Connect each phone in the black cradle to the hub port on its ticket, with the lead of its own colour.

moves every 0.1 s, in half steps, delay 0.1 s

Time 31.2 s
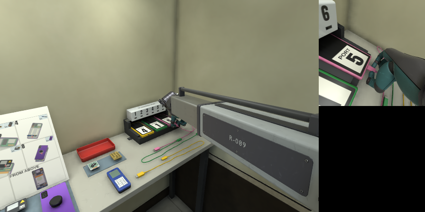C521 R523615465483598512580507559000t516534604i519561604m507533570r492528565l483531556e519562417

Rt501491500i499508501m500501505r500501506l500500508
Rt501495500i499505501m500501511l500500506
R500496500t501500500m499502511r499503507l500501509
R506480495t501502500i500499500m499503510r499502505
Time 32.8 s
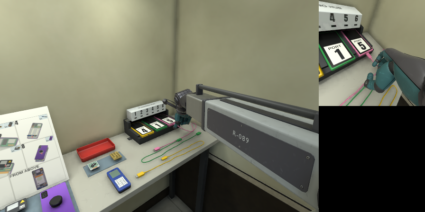C521 R521606447475597501537509593008t517529604i518567605m506536586r491531578l482532570e533554395

R480502478501464504500
R480502478501464504500
R478502479501464504500
R478504479501464504500
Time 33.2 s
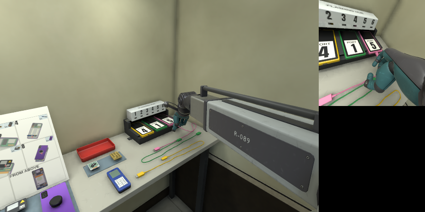C521 R516607442474596495511508599008t517529604i518567605m506536586r491531578l482532570e536554392

R478506479500464503500
R478506479498462504500
R478506479500462506500
R478508479501464504500
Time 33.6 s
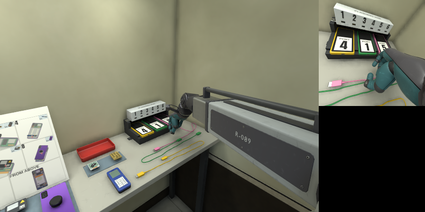C521 R511608436474596487480508598008t517529604i518567605m506536586r491531578l482532570e538556392

R477510478500464503500
R476514476500464503500
R476518476500464506500
R474524475500464506500
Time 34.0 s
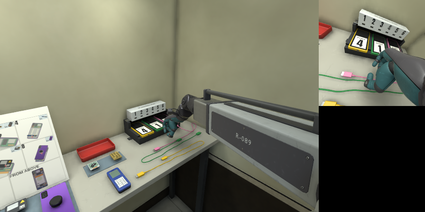C521 R505611431476595481455506589008t517529604i518567605m506536586r491531578l482532570e538558392

R474528475500466503500
R478526479500474503500
R485518487500482503500
R493510493499490501500
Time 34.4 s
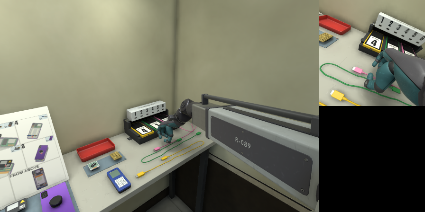C521 R501616427478595478441505580008t517529604i518567605m506536586r491531578l482532570e537563393

hold
hold
hold
R482506489
R463512480
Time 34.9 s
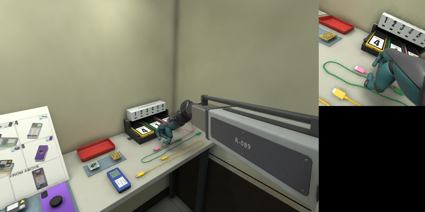C521 R500617425479595477440506579008t517529604i518567605m506536586r491531578l482532570e536564393

R450516472
R448516469
R453520472
R466524480
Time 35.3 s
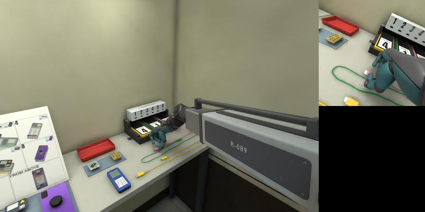C521 R491620420479595477440506579008t517529604i518567605m506536586r491531578l482532570e527567388

R482524489
R497522494
R510514493
R517506492
